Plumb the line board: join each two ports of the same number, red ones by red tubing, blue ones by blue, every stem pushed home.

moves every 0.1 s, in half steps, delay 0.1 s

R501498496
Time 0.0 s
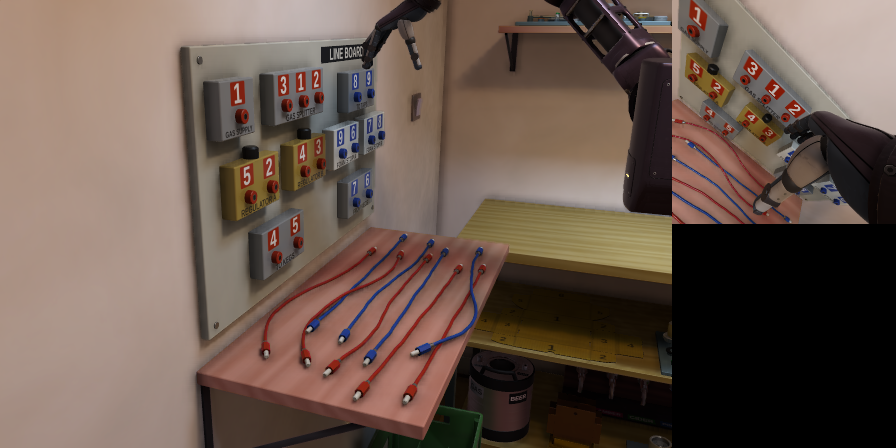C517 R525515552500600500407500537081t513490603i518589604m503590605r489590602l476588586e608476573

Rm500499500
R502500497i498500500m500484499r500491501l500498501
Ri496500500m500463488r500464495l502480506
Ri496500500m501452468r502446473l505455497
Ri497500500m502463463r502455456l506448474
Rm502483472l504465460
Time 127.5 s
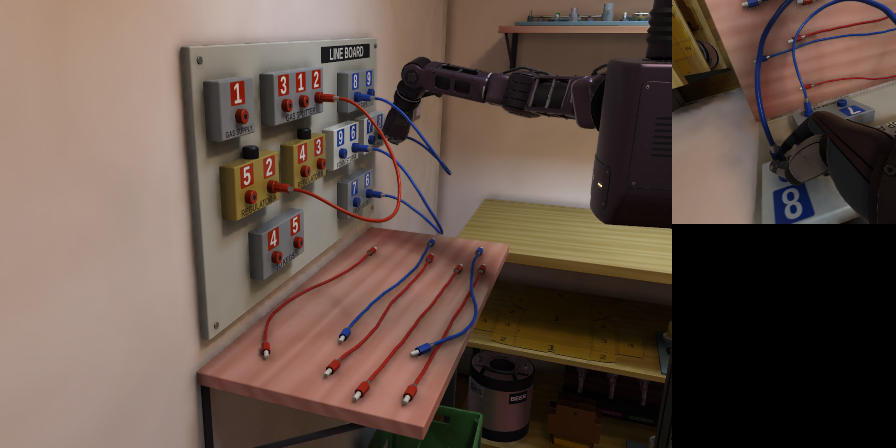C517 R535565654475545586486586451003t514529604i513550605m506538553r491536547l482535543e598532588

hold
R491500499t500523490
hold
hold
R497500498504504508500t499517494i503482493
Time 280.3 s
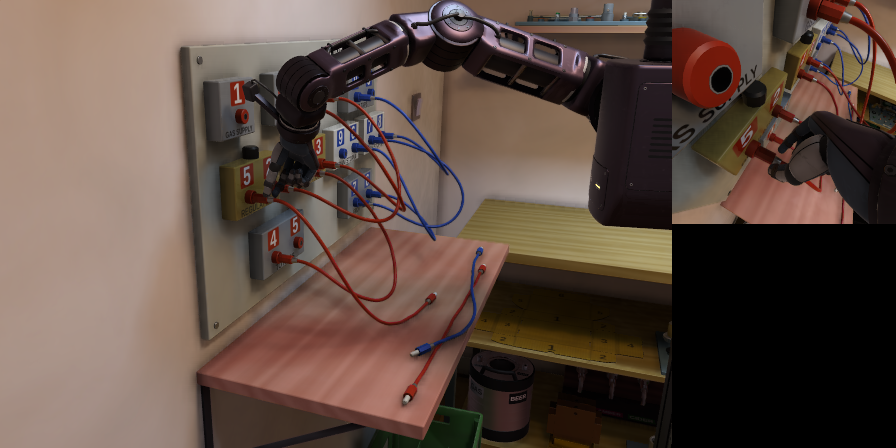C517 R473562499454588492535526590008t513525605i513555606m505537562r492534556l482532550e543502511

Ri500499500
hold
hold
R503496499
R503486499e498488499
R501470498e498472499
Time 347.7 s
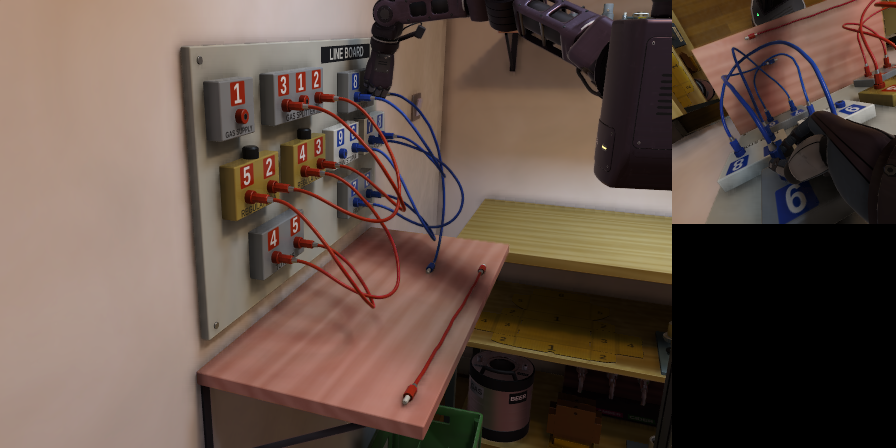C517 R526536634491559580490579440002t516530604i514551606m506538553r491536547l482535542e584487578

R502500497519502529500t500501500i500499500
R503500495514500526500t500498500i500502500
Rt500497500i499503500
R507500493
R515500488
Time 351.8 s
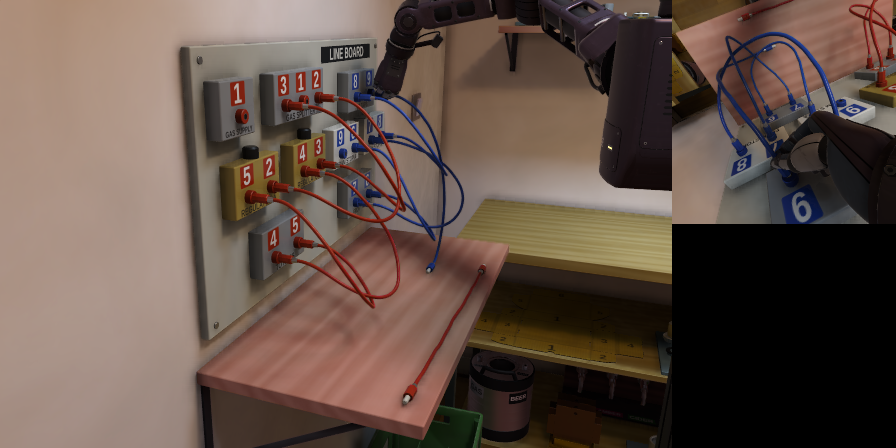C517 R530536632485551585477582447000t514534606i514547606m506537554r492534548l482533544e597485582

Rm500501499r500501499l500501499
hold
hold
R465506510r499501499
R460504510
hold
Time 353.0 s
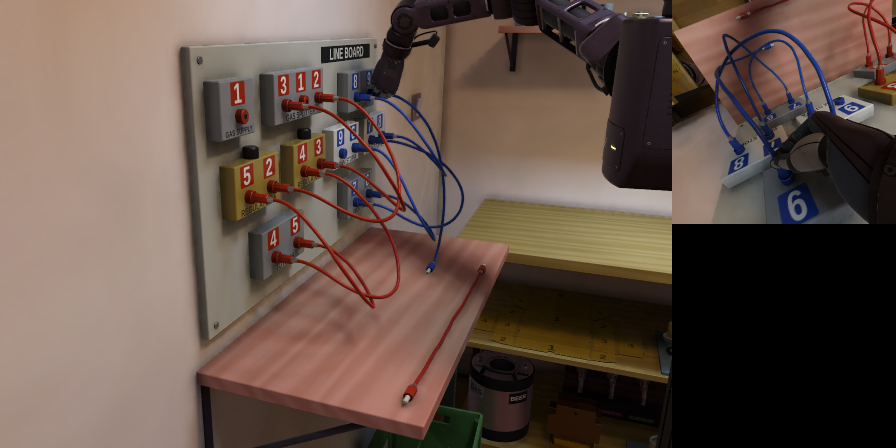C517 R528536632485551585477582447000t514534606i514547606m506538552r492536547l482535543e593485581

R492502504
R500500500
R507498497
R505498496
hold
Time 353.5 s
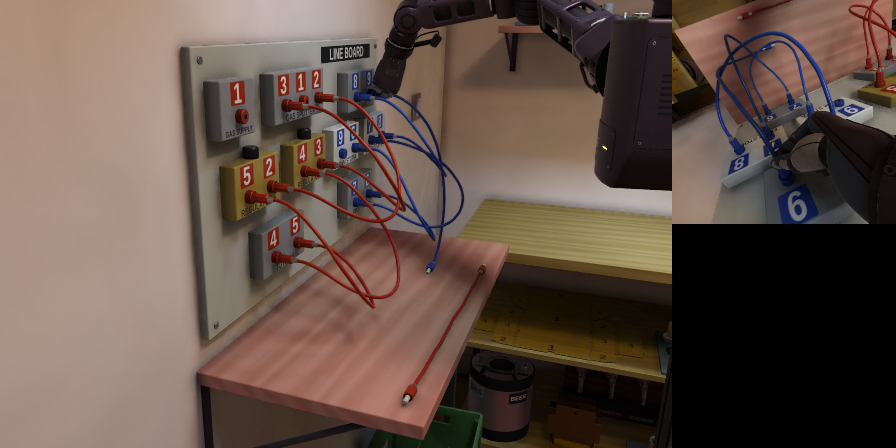C517 R529536631484550585478582447000t513534606i513547606m506538552r492536547l482535543e599484582

hold
hold
Rt503529487i506470485m500500501l500500501
Rt501513494i503485493m500499504r500500502
Rt500495498i500503498m500499507r500498504l501499504
Rt499488499i499509499m499500506r500498507l501498506
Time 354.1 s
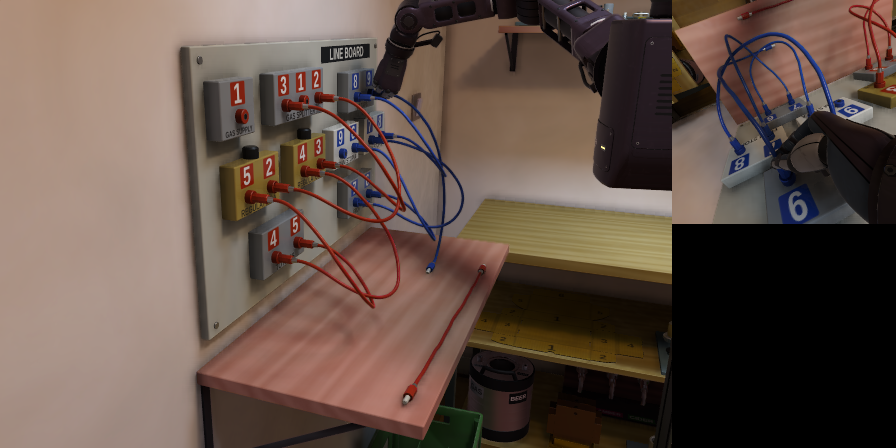C517 R530536631483550585478582447000t513533606i514548607m506537555r492536548l482535543e600484582

Rt499487499i498510499m499500505
Rt500489499i499509499m500499503
Rt500496500i499504500m500499503r500500502
Rt501500500i500501500l500500501
R501494488t500501501i500499501
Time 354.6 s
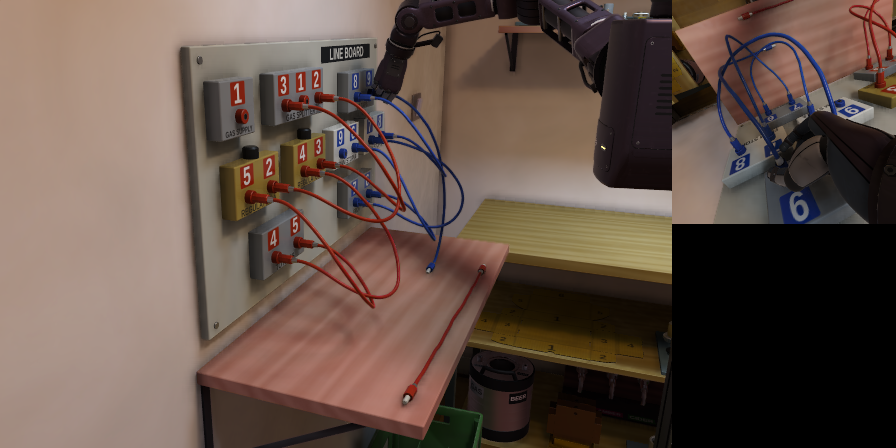C517 R530536631484550585478582447014t512520604i512558605m505536562r492534555l482533549e600484582

R501486477501500503500
R517484463503500514500i500499500
R541488453501500532500
R555500453498500539500
R553512468494500534500
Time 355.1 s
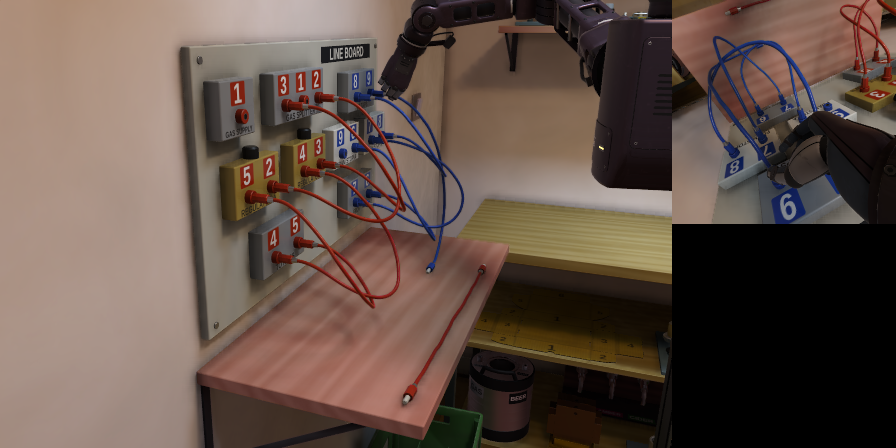C517 R534534624477547585466578448013t513521605i513557605m505536562r492534555l482533550e611485584

R538522475493500524500e570640525
R522524474493498522500
R524522478493500522500e519694496
R542532480487502523500e526662472
R572554478480504527500e555644450
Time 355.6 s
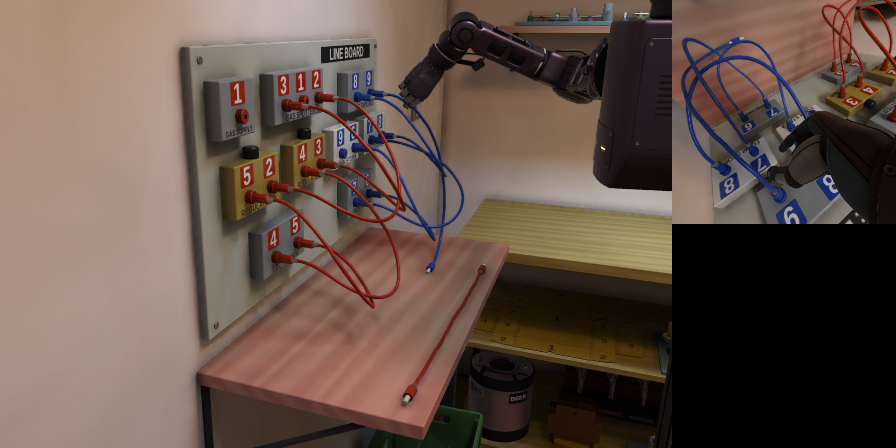C517 R543539618465546582450564442012t513522605i513557605m505536562r492534555l482533550e627525589

R585570473469506532500e575630434
R590580473460510528500e591592431
R584580474454510522500e591552435
R577582474451512516500e589524442
R573582477447516511500e582502449
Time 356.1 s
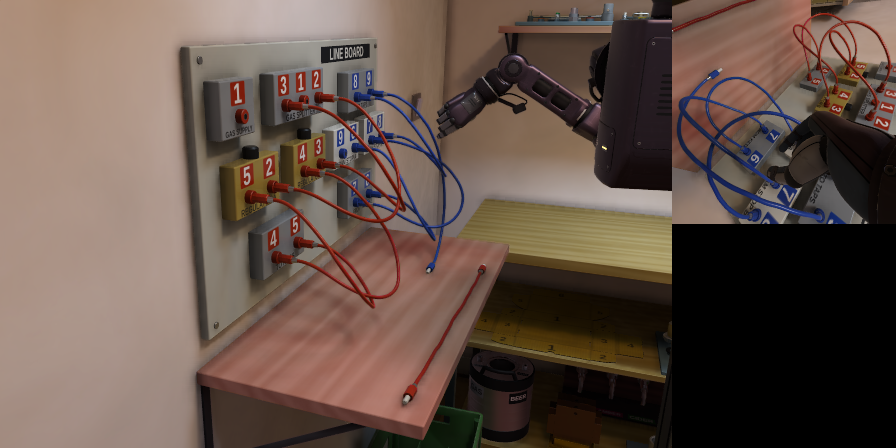C517 R564558611457561567434529431012t513522605i513557605m505536562r492534555l482533550e646552574

R570582477445520504500e569498454
R569582479444522501500e549510456
R565582478443526498500e532520456
R560582478443528496500
R557582475444530494500
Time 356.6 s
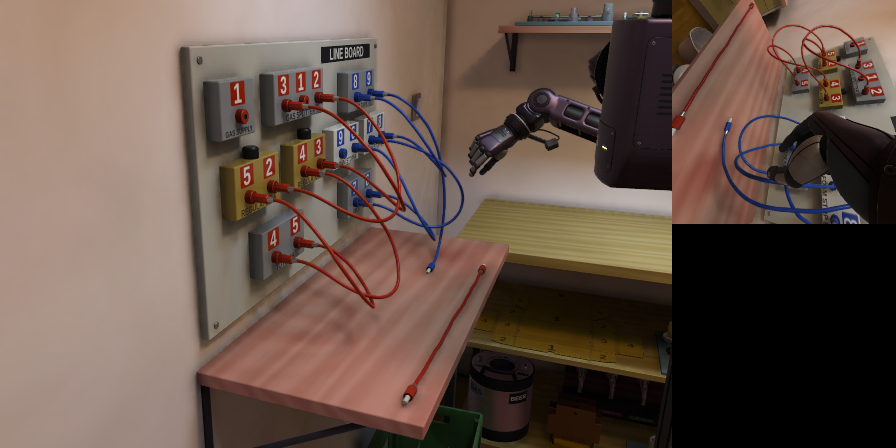C517 R583580604465586538420494441012t513522605i513557605m505536562r492534555l482533550e662555561

R552582477445530492500
R545584475446532491500
R535586473448534487500
R522588471449536486500
R498584470451538487500
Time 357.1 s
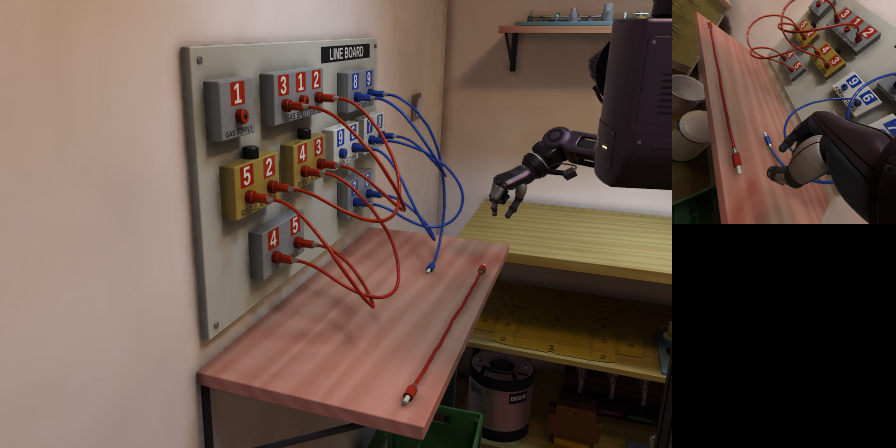C517 R595603597478598501406479474012t513522605i513557605m505536562r492534555l482533550e664560552

R467576466453540488500
R441564470454542486500
R423554475455542485500
R414546489458542484500
R407538506461542486500
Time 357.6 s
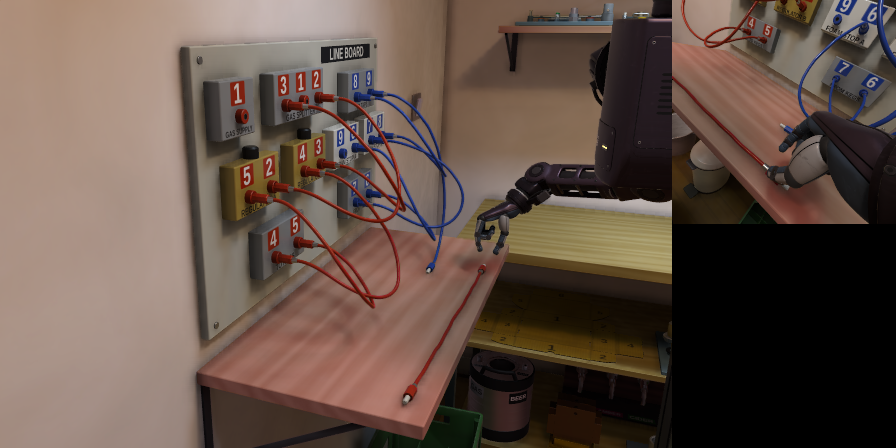C517 R584620589484593466402489517012t513522605i513557605m505536562r492534555l482533550e656568552

R405528524472532488500
R406518536486518493500
R416508540
R433500532
R456498519
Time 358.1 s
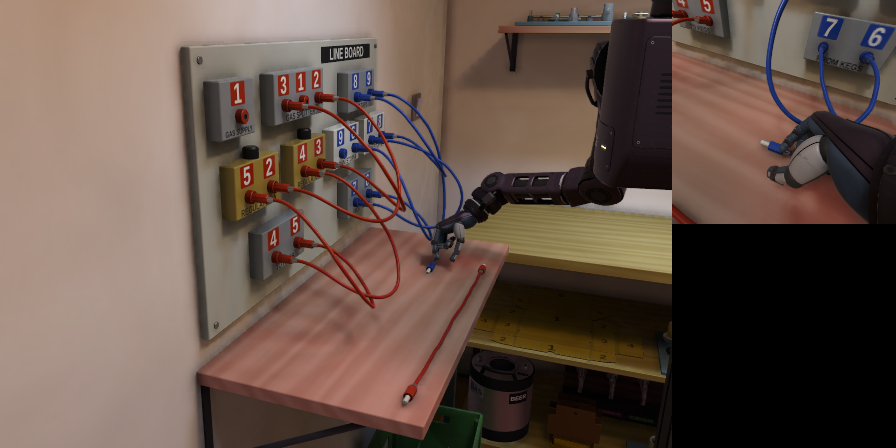C517 R561626596482587453407501536012t513522605i513557605m505536562r492534555l482533550e635572561

R481498507
hold
R501498498
hold
hold
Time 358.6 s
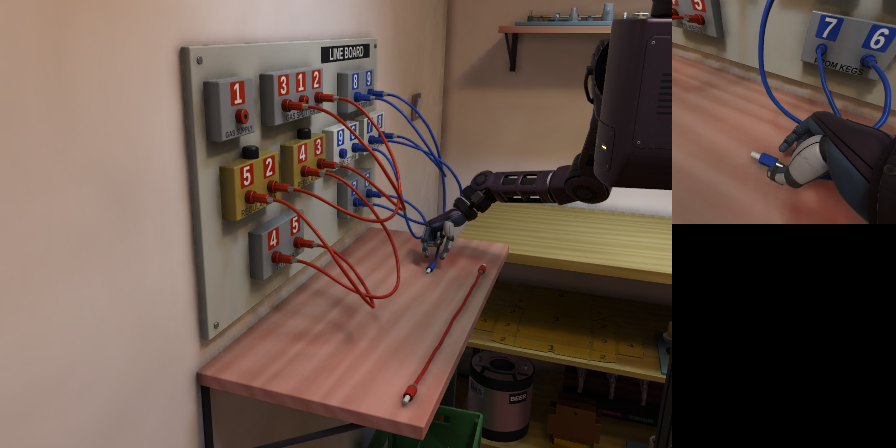C517 R557626598482587454407500536012t513522605i513557605m505536562r492534555l482533550e629571563

hold
R497502498
hold
R497500498
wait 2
R493510488506502499500
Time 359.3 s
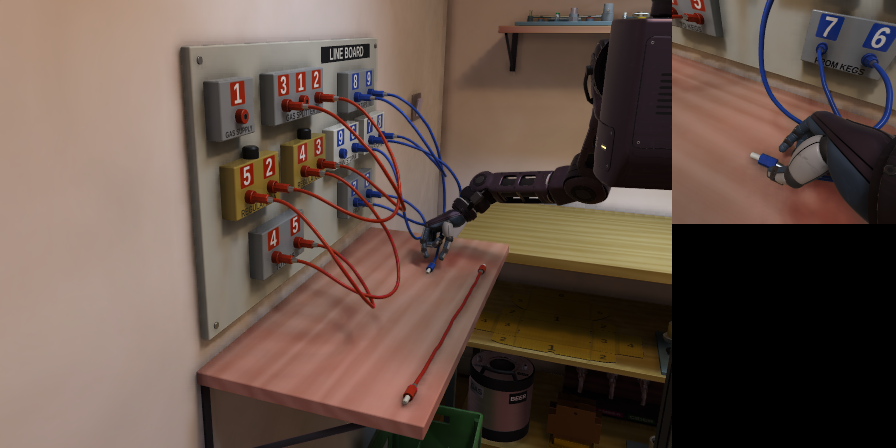C517 R557626598482587454407500536012t513522605i513557605m505536562r492534555l482533550e628572563

R488520482512502496500
R489526483511502495500
R494522491507502497500
R498514496
R499506497
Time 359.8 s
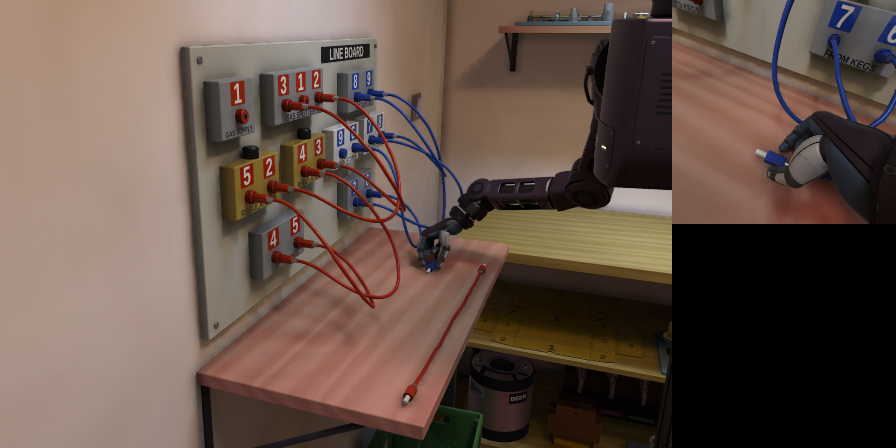C517 R555631595484590460407500538012t513522605i513557605m505536562r492534555l482533550e628574561

hold
hold
Rt500506500i500495500
hold
Rt500506500i500495500
Rt500506500i501495500
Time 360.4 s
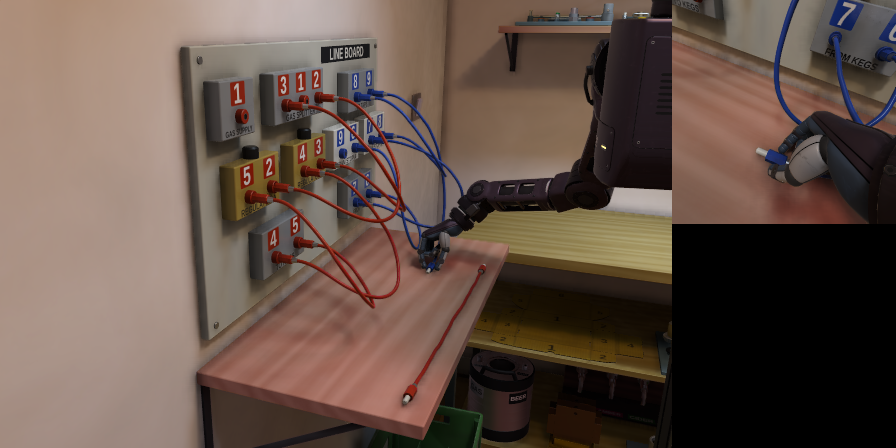C517 R555632595484590460407500538007t513525605i513554605m505536562r492534555l482533550e628574560

Ri501495500
Rt500508498i501493498
Rt502519493i503482493m500500498r500500498l500500498
Rt503528488i505474488m500500497l501500498
Rt503528487i505473487r500500498
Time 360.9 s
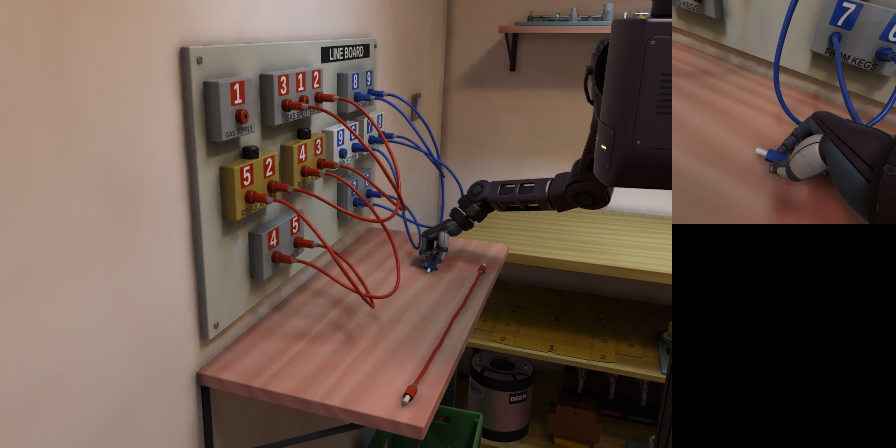C517 R555632596484590460407500538003t513529605i513551606m505536562r492534555l482533550e628574560

Rm500500497r500500498l501501498
Rm500500497r500500498
Rr500500498l500500498
hold
R502498497m500500497r500500498l500500498
R514490486496504499500
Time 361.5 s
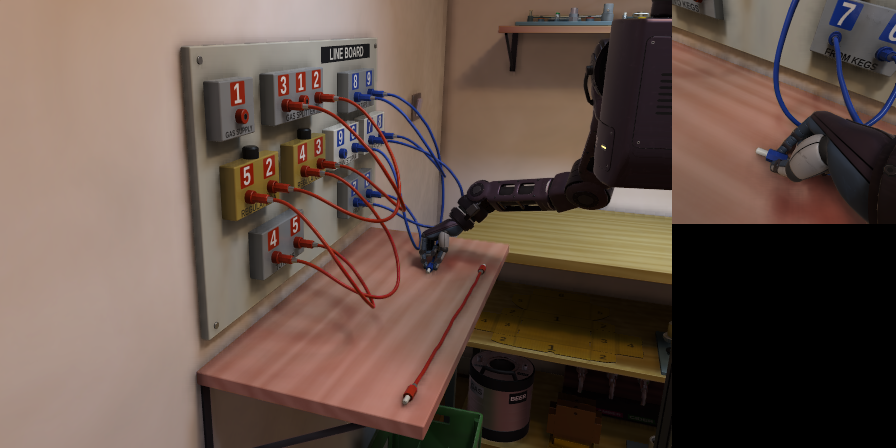C517 R555632596484590460407500538001t512530605i513551606m505537557r492534551l482533546e628574560

R530480472490512501500
R551466459481524499500m500500498r500501498l500501498
R568452456471534497500
R577438460465542498500e602476469
R581428465463544497500m500501499r500501498l500501499e600468465
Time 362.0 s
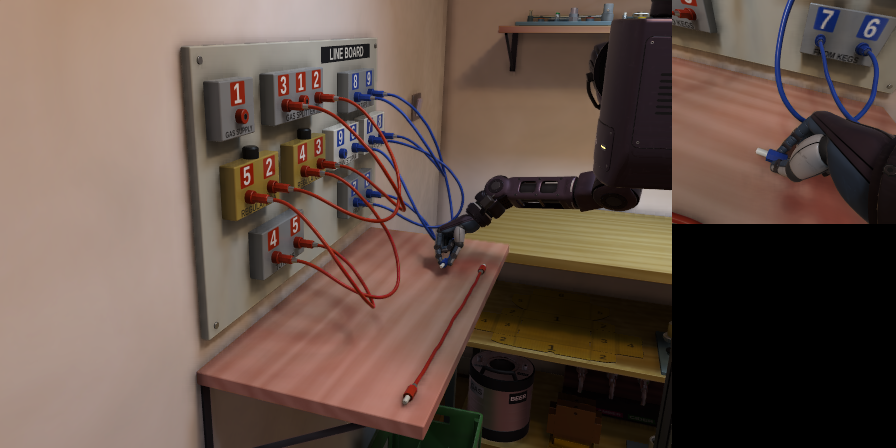C517 R564625589477585452414506551001t512530605i513551606m505537554r492535549l482534544e643573555

R578422473466544494500e591464464
R575418478467542492500
R569410483467540492500
R555406486469540492500
R524402485471538490500
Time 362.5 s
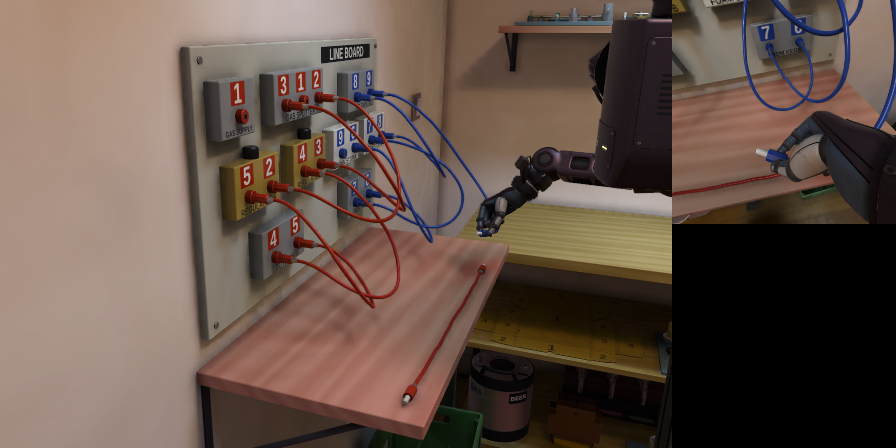C517 R584604582460570441440529575002t512530605i513551606m505538553r492536547l482535543e666563546

R488402482473538490500
R447416475477536487500
R419434466480534487500e469480566
R404446460480534487500e453470589
R400452460482534488500e439448606
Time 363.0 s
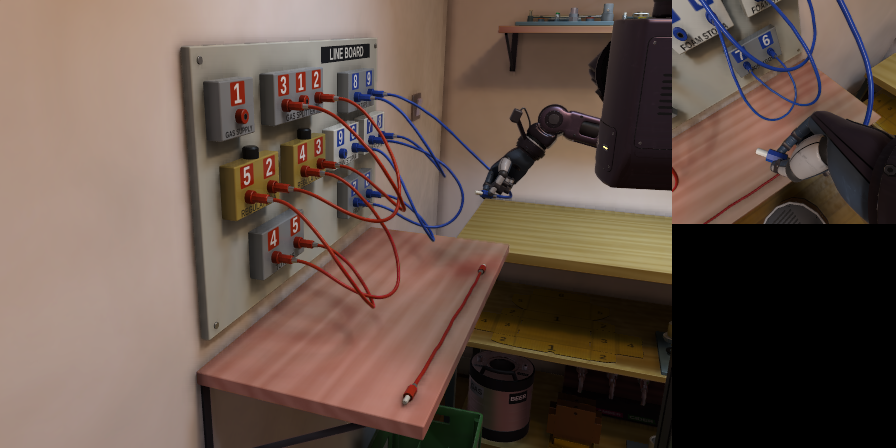C517 R579582576447563442471550581002t512530605i513551606m505538553r492536547l482535542e669556552

R398456461487532487500e419424619
R396458465490530486500e392428613
R392462474492530487500e372420602
R390462492494530487500e360380592
R400468517499528487500
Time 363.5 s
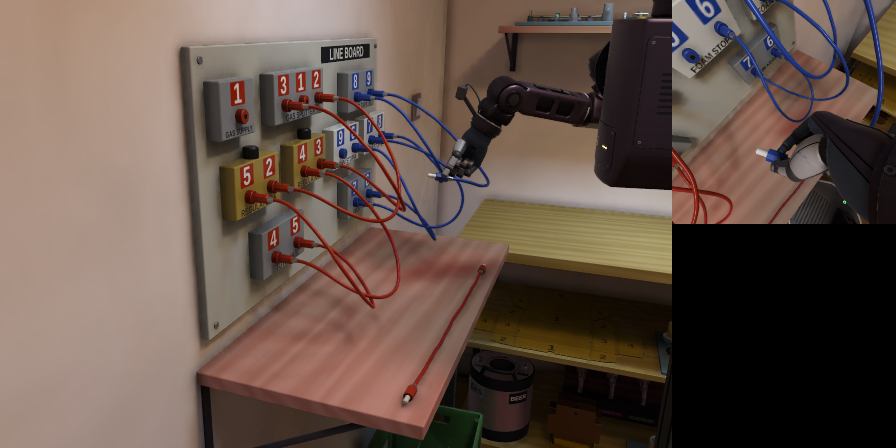C517 R552571568440563451500561579002t512530605i513551606m505538553r492536547l482535542e644539581

R412472542502528487500e371294535
R420480562505528489500e382326501
R422486571507526490500e387388483
R422488571509524489500e394430475
R422492563511522491500
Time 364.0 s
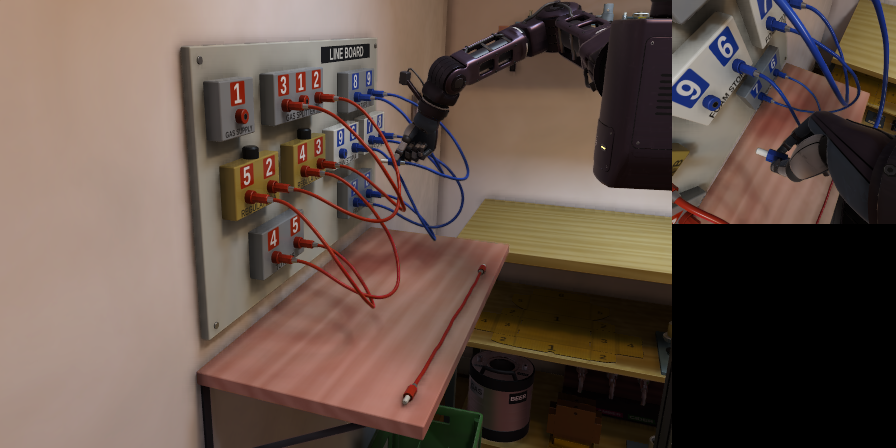C517 R529565580438571468526558578002t512530605i513551606m505538553r492536547l482535542e612496588

R431496546512518493500
R446496527509512497500
R471496512
R491496503
hold
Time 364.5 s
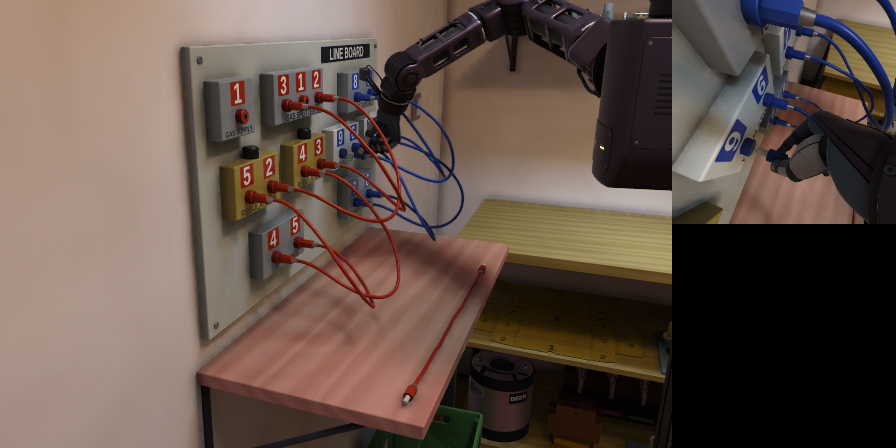C517 R513565591439577482539550577002t512530605i513551606m505538553r492536547l482535542e592489582

hold
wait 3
R502498497
hold
hold
R502498497
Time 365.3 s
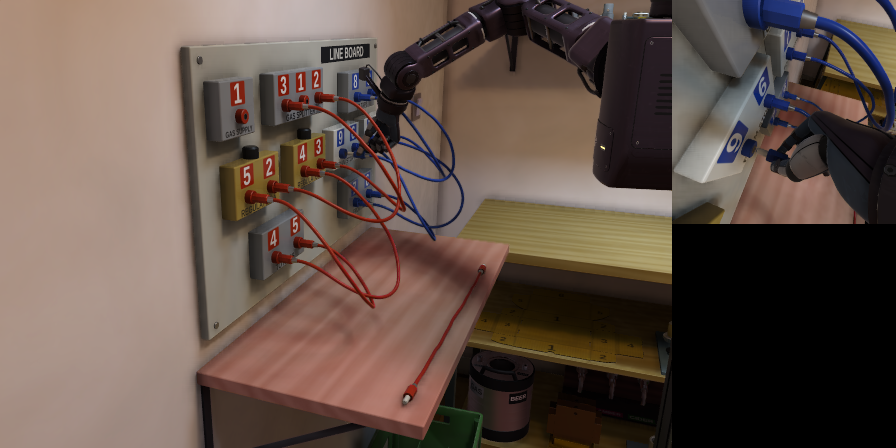C517 R514564592438577482539550577002t512530605i513551606m505538553r492536547l482535542e592489582

hold
R501500498
R496500499500498500500
R492500502500496500500
R489498502
R490498501
hold
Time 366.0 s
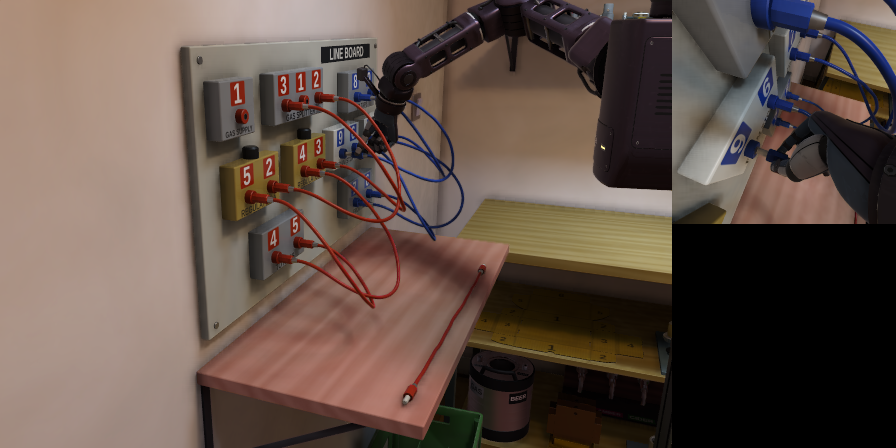C517 R512565592439577481538550578002t512530605i513551606m505538553r492536547l482535542e591490582

R499498497
hold
hold
hold
R496498499499504497500
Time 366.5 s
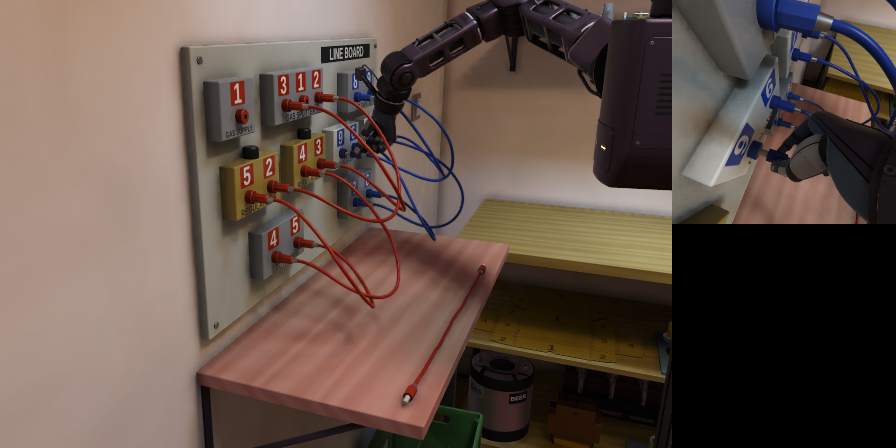C517 R512564593439577481538550578002t512530605i513551606m505538553r492536547l482535542e590490581

R489498502499508494500
R483498503499510494500
R482498502499508497500
R484500499498506499500t508526488
hold
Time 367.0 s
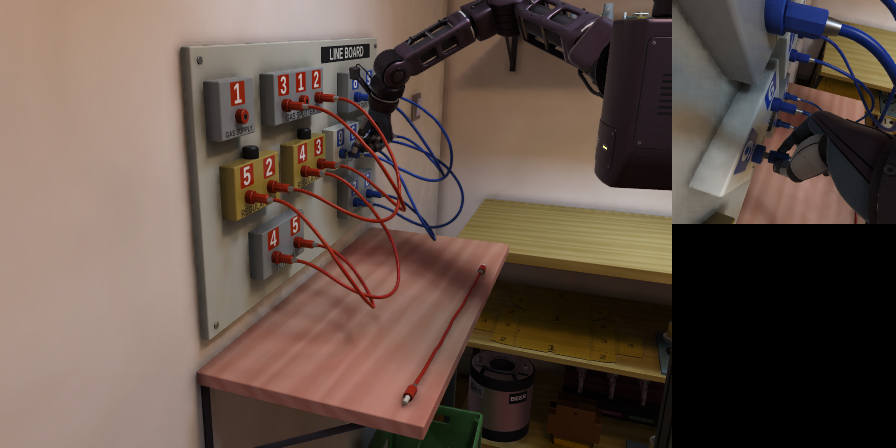C517 R510564594440579483544549575001t509531604i513551606m505538553r492536547l482535542e586490580

R491498499500500500500
R493498500t509526488
hold
Rt507521492i504478491
R495500497502492504500t503508498i502491498
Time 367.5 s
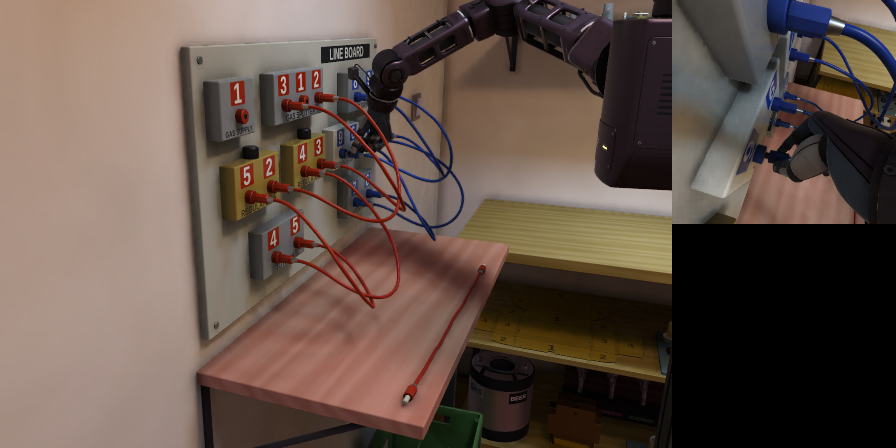C517 R510564593441579483545550574001t509531604i513551606m505538553r492536547l482535542e585490579

R498500499504486508500t500499500i500501500
R498500499503488507500t499497500i499503500
R499500497t499495499i499504499
R507500493
R517502489t500497500
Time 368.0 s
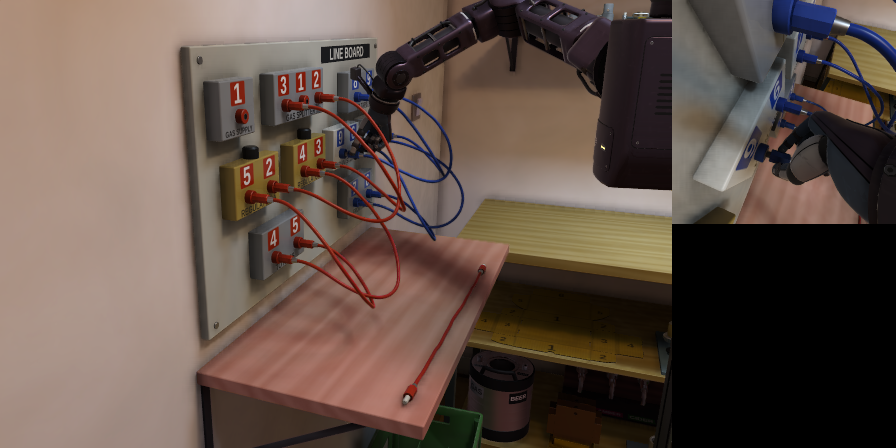C517 R509565593439577480538550578007t508527604i512555606m505538553r492536547l482535542e588490581

R526502486t502498500i500499500m500499502r500500501l500499502
R529502486t503499501m500498504r500499503
R521502490i500498500m500499507r500497504l500498505
R509500494t502500501r500499505l500500503
Rt502500500l500500502
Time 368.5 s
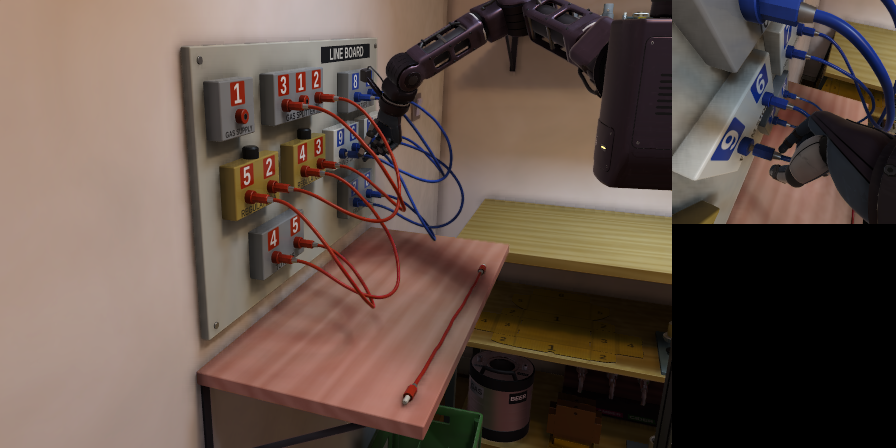C517 R515565591439577481538550578009t511524605i512555606m505536558r492534550l482533546e592490582

Ri500499500m500500502r500500503l500500501
Rt501506500i501494500m500500503r500500503l501499503
hold
R499498497i501494500
Rt500506500i501494500
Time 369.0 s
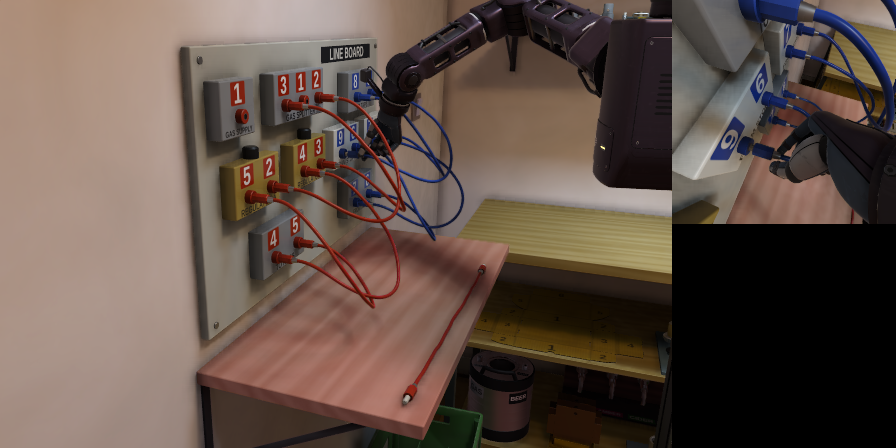C517 R515565591439577481538550578002t513529605i513551606m505536562r492534555l482533549e592490582

Rt500506500i500498500
Rt500506499
Rt501509497i502489497m500500499
Rt502517493i504479492m500500497r500500498l500500498
Rt503524488i505471487
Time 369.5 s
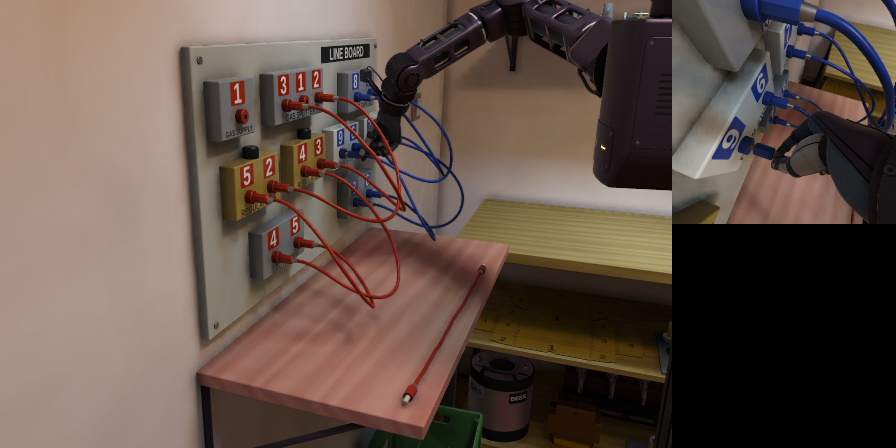C517 R514565591439577481538550578000t512533605i514549606m505536562r492534555l482533550e592490582

Rt503526487i505472486m500500497r500500497
Rm500500497l501500498
Ri505473486r500500498
Rt503526487i505472485m500500497r500500498l501500498
Rt503527487r500500498l500500498
R498498499m500500497r500500498
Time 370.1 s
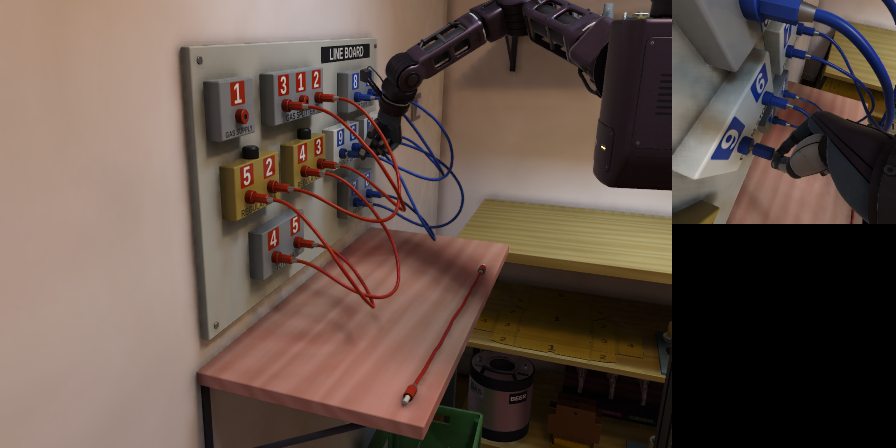C517 R515565591439577481538550578000t513533605i514547606m505536557r492534551l483533546e592490582

R487498501r499500498l500500498
R477500506m500500498r499500498
R468500508
R464500507
R465498506m500501499r500501499l500501499
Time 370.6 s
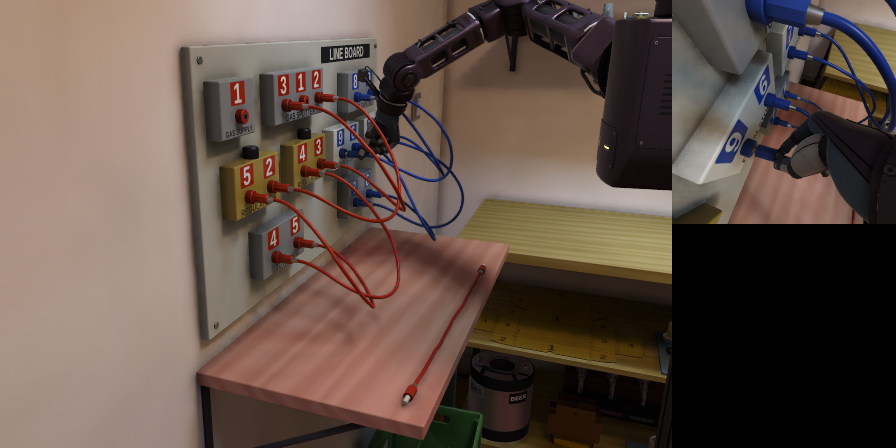C517 R513565592440577481539550578000t509535604i513547606m505537554r491534549l482533544e589490581

hold
R470498506502498504500
R470498506
hold
hold
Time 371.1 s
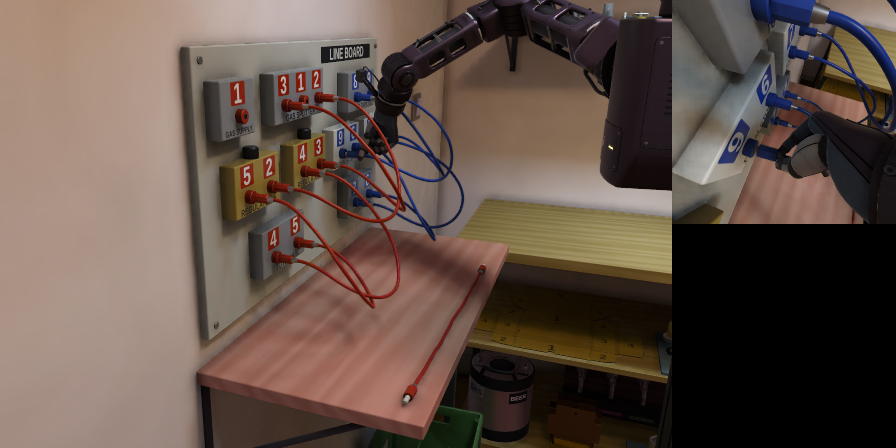C517 R513565592440578481539549578000t508536604i513548606m506538553r492535548l482534543e587490580

R465496506
R461494505
hold
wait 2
R462492506
R461492505
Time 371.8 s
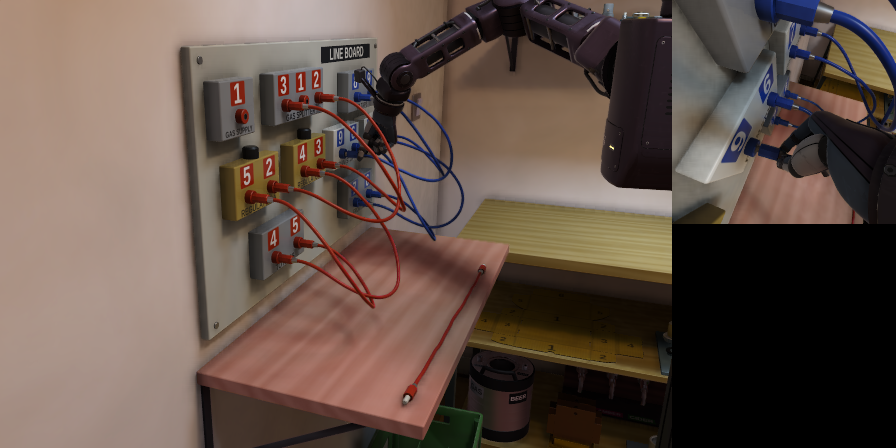C517 R512565592441578481540549577000t507537603i513549607m506538553r492535548l482534543e586490580

R461492505
R468492505
hold
hold
hold
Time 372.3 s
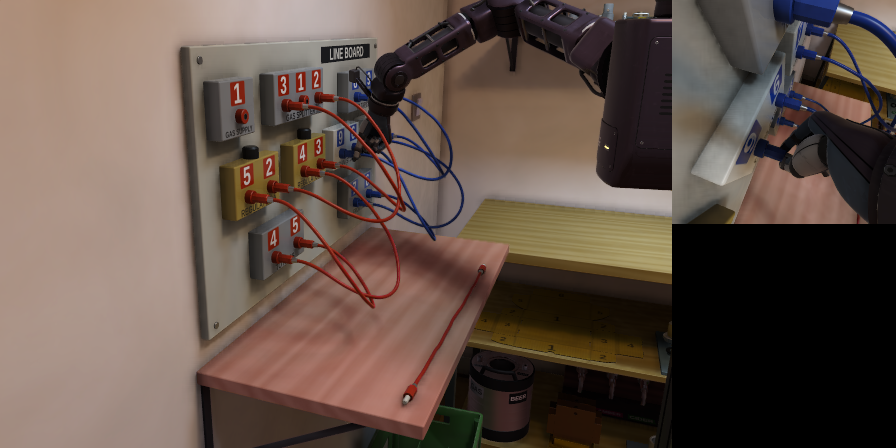C517 R509566592440578481539550577000t503538602i513551607m506538553r492535548l482534543e585490579

hold
hold
R487490501
R493492503
R499492502
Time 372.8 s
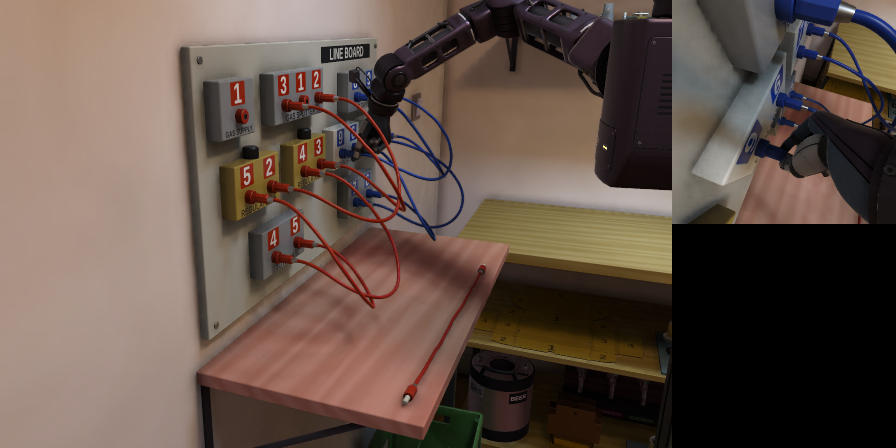C517 R509566592440577481539550578000t504538602i513550607m506538553r492535548l482534543e586490580

R506490499
hold
hold
hold
hold
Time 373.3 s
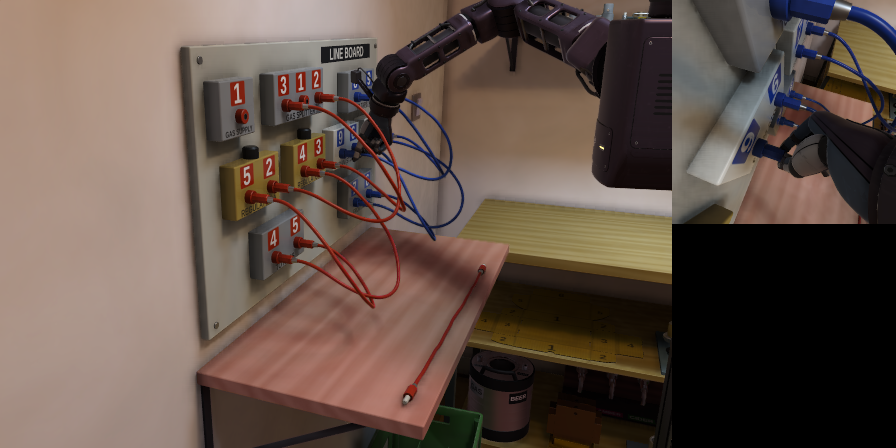C517 R510566592439577481538550578000t505537603i514549606m506538553r492535548l482534543e587490580

R502498497500500500500
hold
hold
hold
R502498497500500500500
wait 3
